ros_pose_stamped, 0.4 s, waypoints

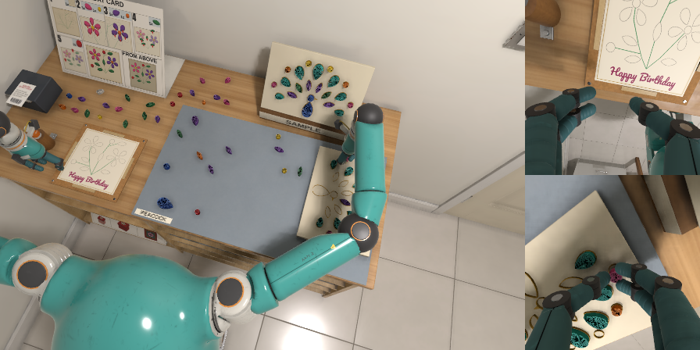R 580 -501 851, 0 1 -100, 79 -61 -1, 5, tips 0 -11 145, 12 11 146, -12 11 147. L 393 384 912, 1 0 -100, 0 -100 0, 40, tips 0 29 145, 12 -28 147, -12 -28 147. Base. Camera 65 -296 1812, 40 5 -92, 14 -99 1
right_pose: {position: {x: 0.5804, y: -0.5014, z: 0.8513}, orientation: {x: -0.898, y: -0.440, z: 0.000, w: 0.004}}
right_gripper: {position: 0.0054}
right_thumb: {thumb_x: 0.0000, thumb_y: -0.0112, thumb_z: 0.1455}
right_index: {index_x: 0.0115, index_y: 0.0113, index_z: 0.1464}
right_middle: {middle_x: -0.0115, middle_y: 0.0113, middle_z: 0.1465}
left_pose: {position: {x: 0.3933, y: 0.3842, z: 0.9118}, orientation: {x: -1.000, y: 0.000, z: -0.005, w: 0.001}}
left_gripper: {position: 0.0400}
left_thumb: {thumb_x: 0.0000, thumb_y: 0.0293, thumb_z: 0.1454}
left_index: {index_x: 0.0115, index_y: -0.0278, index_z: 0.1468}
left_middle: {middle_x: -0.0115, middle_y: -0.0278, middle_z: 0.1468}
base: {forward: 0.0000, left: 0.0000, turn_left: 0.000}

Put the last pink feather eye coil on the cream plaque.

right_pose: {position: {x: 0.5803, y: -0.5007, z: 0.8455}, orientation: {x: -0.898, y: -0.440, z: 0.003, w: 0.008}}
right_gripper: {position: 0.0000}
right_thumb: {thumb_x: 0.0000, thumb_y: -0.0059, thumb_z: 0.1433}
right_index: {index_x: 0.0115, index_y: 0.0081, index_z: 0.1454}
right_middle: {middle_x: -0.0115, middle_y: 0.0065, middle_z: 0.1447}
left_pose: {position: {x: 0.3936, y: 0.3843, z: 0.9121}, orientation: {x: -1.000, y: 0.000, z: -0.001, w: 0.000}}
left_thumb: {thumb_x: 0.0000, thumb_y: 0.0296, thumb_z: 0.1457}
base: {forward: 0.0001, left: -0.0003, turn_left: 0.000}
